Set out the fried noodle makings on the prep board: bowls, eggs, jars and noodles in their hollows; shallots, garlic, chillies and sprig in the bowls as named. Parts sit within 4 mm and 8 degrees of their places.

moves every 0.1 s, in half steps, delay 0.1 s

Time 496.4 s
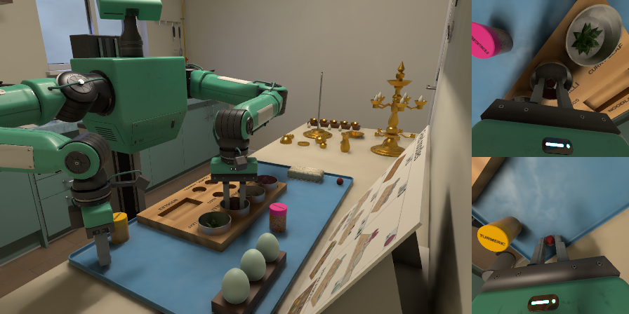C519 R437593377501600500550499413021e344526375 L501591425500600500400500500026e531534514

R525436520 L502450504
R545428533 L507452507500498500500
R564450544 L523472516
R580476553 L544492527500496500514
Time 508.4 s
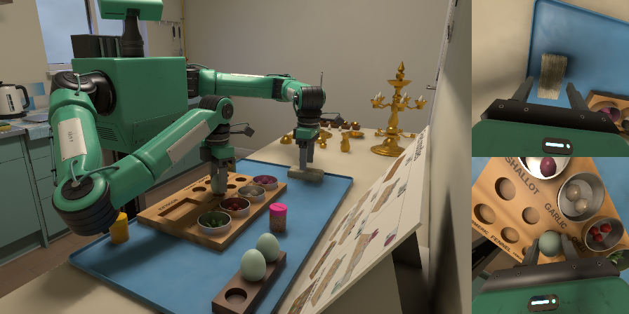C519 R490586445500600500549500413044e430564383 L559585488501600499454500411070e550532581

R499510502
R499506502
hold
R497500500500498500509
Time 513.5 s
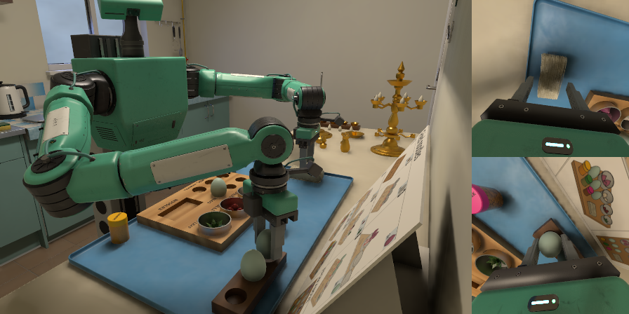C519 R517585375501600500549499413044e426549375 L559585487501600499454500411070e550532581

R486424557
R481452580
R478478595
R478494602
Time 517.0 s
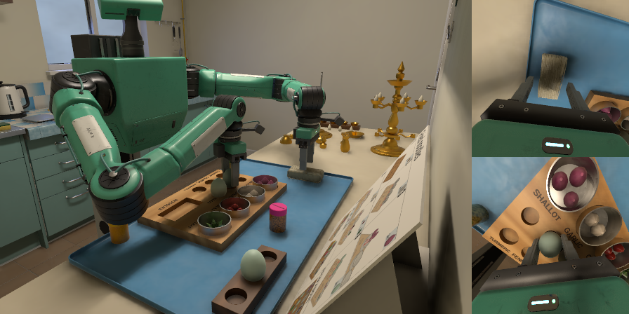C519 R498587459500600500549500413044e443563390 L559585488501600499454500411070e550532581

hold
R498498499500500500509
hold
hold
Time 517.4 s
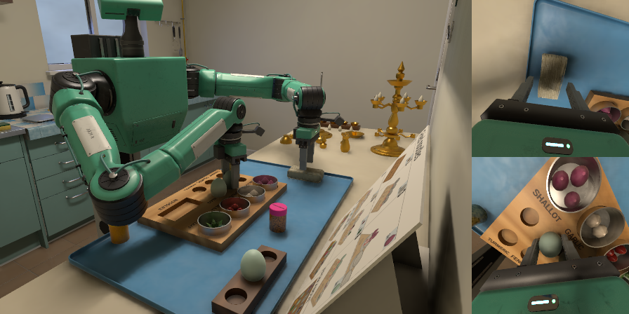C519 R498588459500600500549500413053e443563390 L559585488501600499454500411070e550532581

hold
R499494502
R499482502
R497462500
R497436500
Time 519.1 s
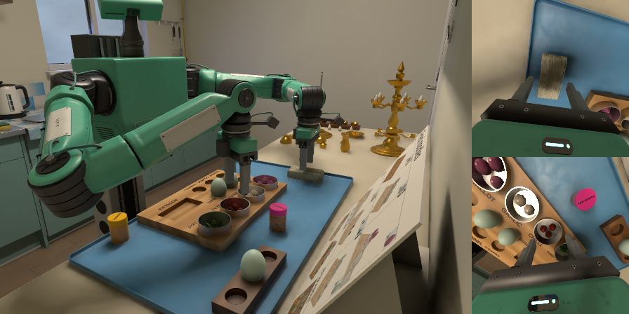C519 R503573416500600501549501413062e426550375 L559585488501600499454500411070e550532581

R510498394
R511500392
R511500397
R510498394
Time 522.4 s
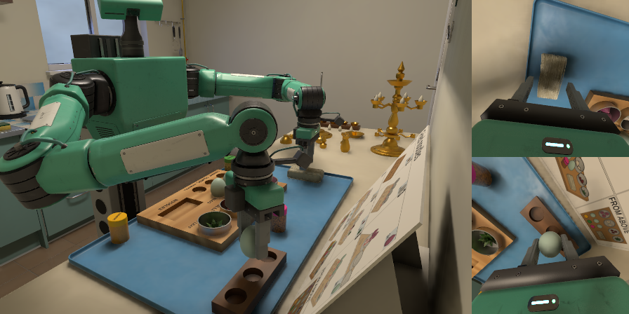C519 R510575364501600500549500413044e419542371 L559585487501600499454500411070e550532581

R497478599499496502500
R497492606500494500500
R496498608500492500500
R496500608502492501500
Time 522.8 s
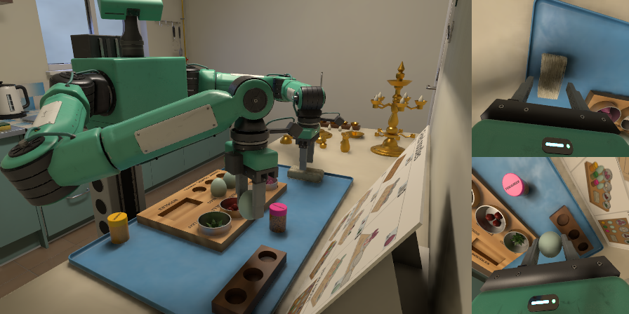C519 R509569385501600499552499415044e421542372 L559585488501600499454500411070e550532581

R496500611502490501500
R496498608502490501500
R495498610500490500500
R494498607501490498500
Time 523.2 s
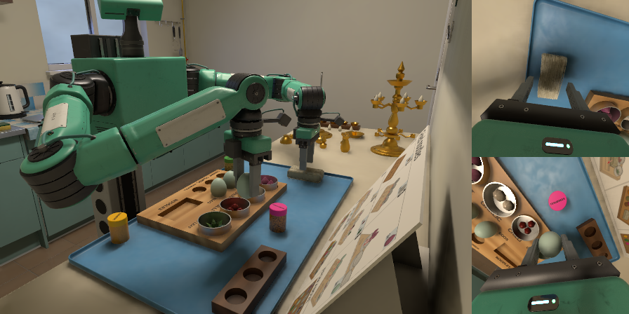C519 R508569408500600499558499419044e427545375 L559585488501600499454500411070e550532581

R496498608503490500500
R497498606502490501500
R495498605500490500500
R495498605500490500500
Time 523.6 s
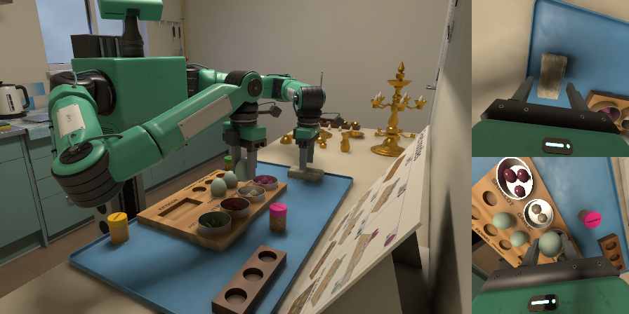C519 R507569431500600500564500423044e437547380 L559585488501600499454500411070e550532581

R496498608500492500500
R495498605502494501500
R495498605502494501500
R495504595
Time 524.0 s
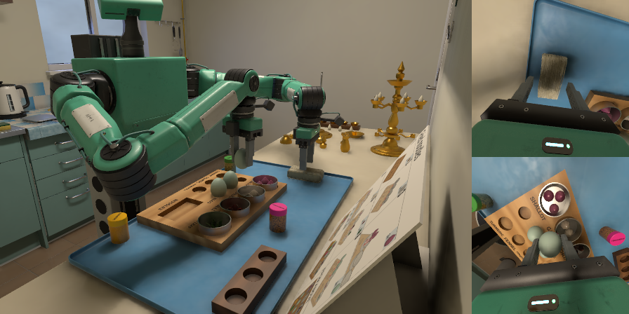C519 R506569454500600500569500427044e450549390 L559585488501600499454500411070e550532581

R495516575501498498500
R495534551501498498500
R497556525
R497562508
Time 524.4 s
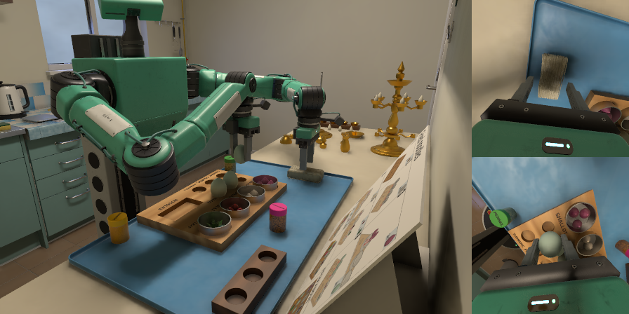C519 R506574471500600500570500429044e459551399 L559585488501600499454500411070e550532581

R497546500
R497524498
R498508499 L497498500
hold
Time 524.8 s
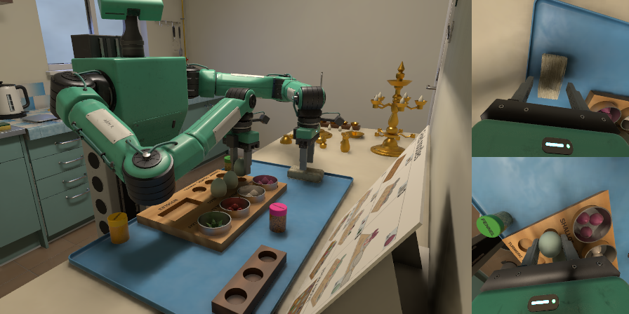C519 R506584472500600500570500429044e456556399 L559585488501600499454500411070e550532581

hold
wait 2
R497498500 L497502500
R497502500 L496512499503498500500
R497506500 L494520498
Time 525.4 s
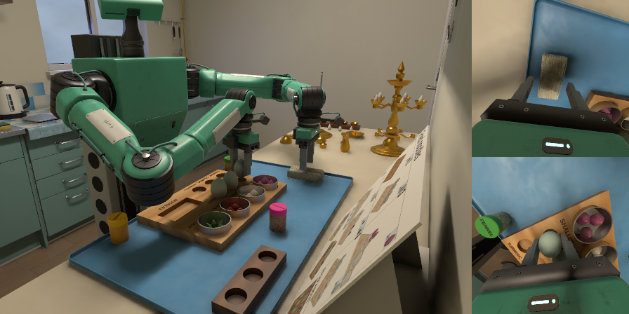C519 R506584472500600500570500429044e456557399 L559586488501600499454500411070e550532581

R498512499 L496524499
R498514499 L497522500500498500500
R497512500 L498514499
R497508500 L498506499
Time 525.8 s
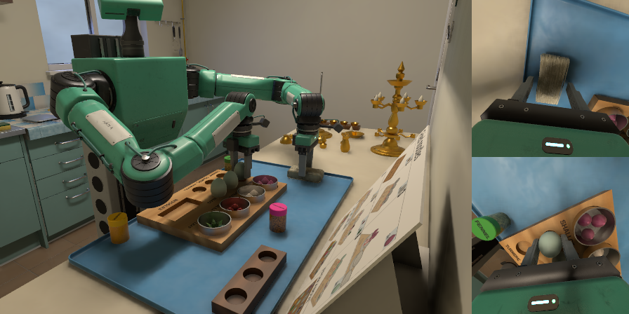C519 R506587472500600500570500429044e456558399 L559591488500600501456501410070e550534580

hold
R497500500
R497498500
hold
hold
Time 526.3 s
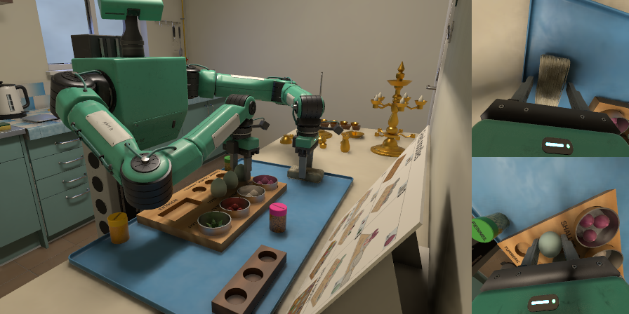C519 R506588472500600500570500429044e455558399 L559592488501600501456501410070e550535580

R497498500500500500509 L497498500500500500478
hold
hold
hold
L497498500500500500496
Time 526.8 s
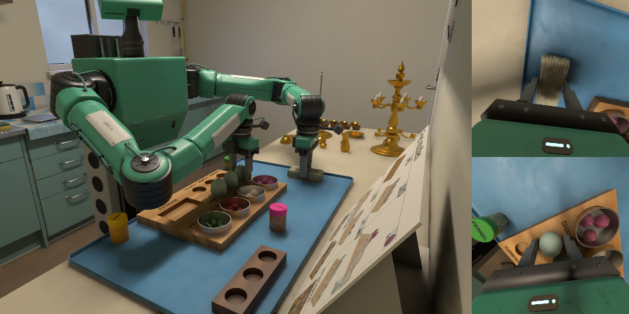C519 R505588472500600500570500429053e455558399 L559592488500600501456501410050e550535580

hold
hold
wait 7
R497490500
R497476500
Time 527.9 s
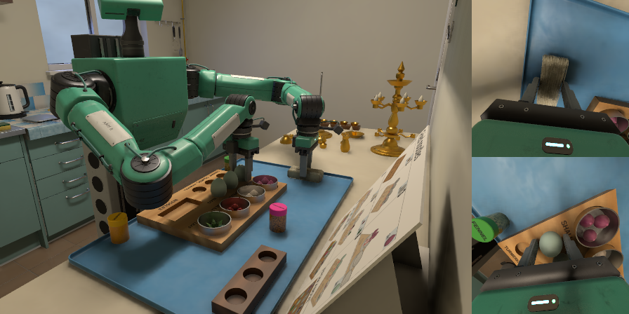C519 R505588472500600500570500429053e455558399 L559592488500600501456501410047e550535580

R498450499
R498426499
R497430493
R495456479500500500504
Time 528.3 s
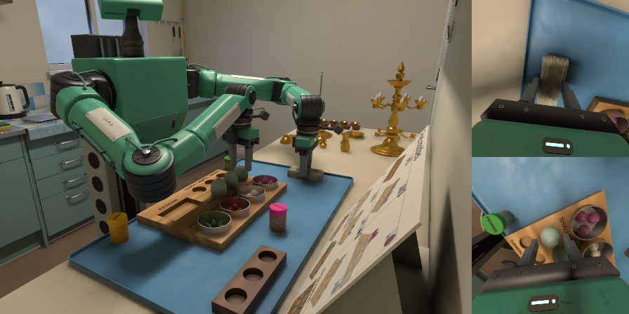C519 R506578472500600500570500429053e458553399 L559592488500600501456501410047e550535580

R493480448500502500500 L498490499
R489492416500504500500 L498476499
R487498399500506500500 L492446494500504500500
R486500393500508500500 L484412491500508500500
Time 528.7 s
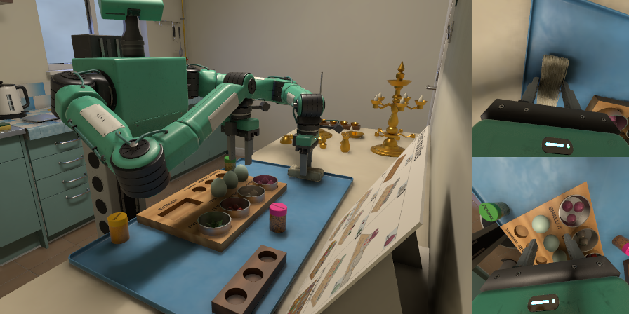C519 R505572461500600500569500428057e452550392 L559590488500600501456501410047e550534580

R487498392500510500500 L465406480500518500500
R487498389500512500500 L446420466500528500500
R487500389500514500500 L430450457500536500500
R488500390500514500500 L424478452500538500500
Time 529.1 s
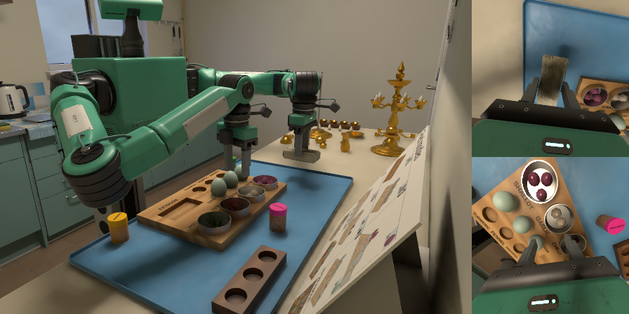C519 R503572438500600500564500423057e436548380 L552572483500600500444500417047e551526576

R489498393497512500500 L424494452500536500500
R487498392497512500500 L422498451500538500500
R487498392500512500500 L424500452500538500500
R487498392500512500500 L424500452500536500500
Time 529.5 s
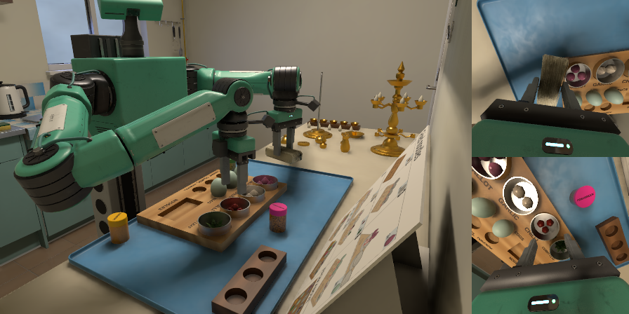C519 R500572413500600500556500417057e422546373 L536569472500600500423501436047e550525563

R488498395498508499500 L424498452500536500500
R488498400498506499500 L424498452500538500500
R492498423 L424498452499538502500
R495498452 L422498454499538502500
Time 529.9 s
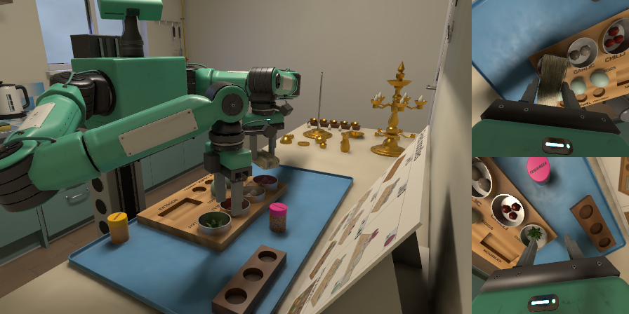C519 R498573390500600500550500414057e411543369 L520570460501600501408501460047e548525548

R499496482 L424498455500536500500
R498496496 L424498455500536500500
L425500453499536502500
L424500452499538502500
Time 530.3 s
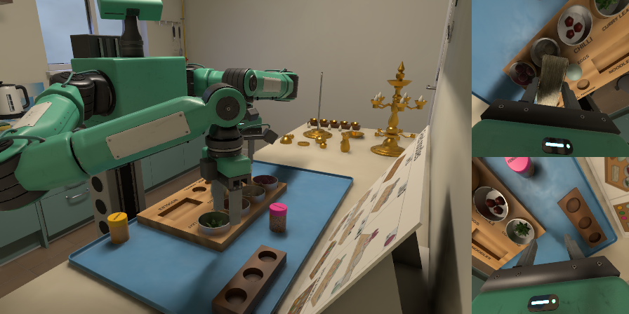C519 R498572383501600500550500413057e409542368 L503570449501600501401501487047e542525533

L422498454498538499500
L422498454498538499500
L425498453500536500500
L424498452500536500500
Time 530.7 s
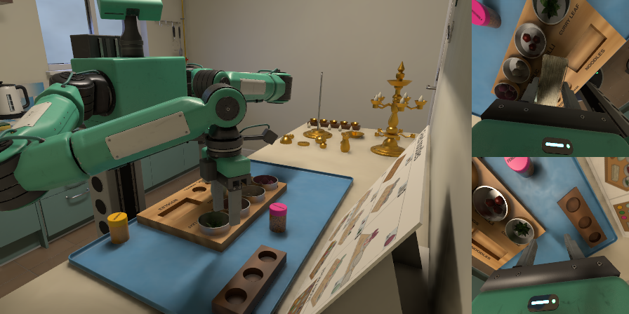C519 R498572383501600500550500413057e409542368 L487570438501600500401501516047e534524517

L424506455499538502500
L429520458497536500500
L448544470497528500500
L470564483500518500500
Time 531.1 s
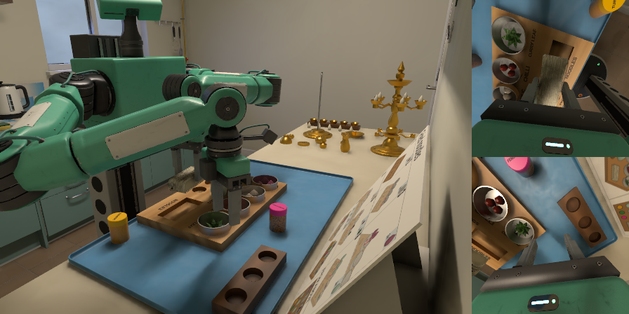C519 R497572383501600500550500413057e409542368 L471572427501600500409501542047e523525504

L489558495500510500500
L497536500
L500516503
hold
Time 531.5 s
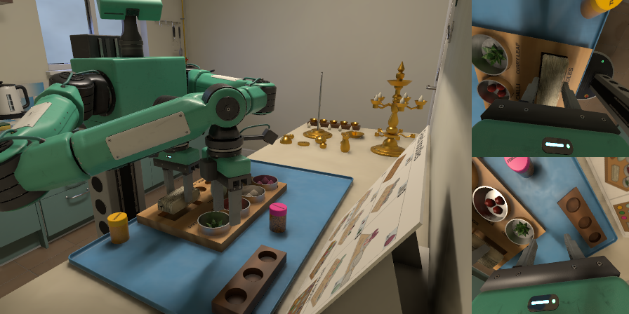C519 R498573383500600500550500413057e409542368 L467584425501600501414501551047e520530501

hold
hold
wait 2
L499498504499498502500
L499502504
